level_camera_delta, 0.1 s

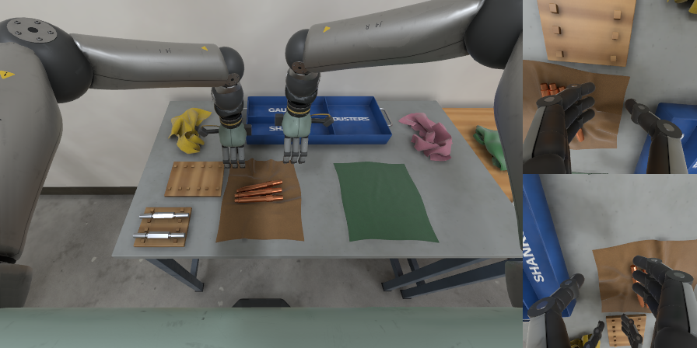R 95 516 462, 1 100 -1, 1 -1 -100, 72, tips 0 -48 145, 23 42 146, 0 42 146, -23 42 146. L -82 557 466, 0 100 0, -1 0 100, 45, tips 0 32 145, 23 -30 147, 0 -30 146, -23 -30 146. Base. Head 0 54. Camera 624, 0 82 58, 100 0 0

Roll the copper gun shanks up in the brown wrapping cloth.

R496510501500500500491t500506500i500495500m500495500r500495500 L500501500500500500499t500500500i500500500m500501500r500500500 B500500500 E499500
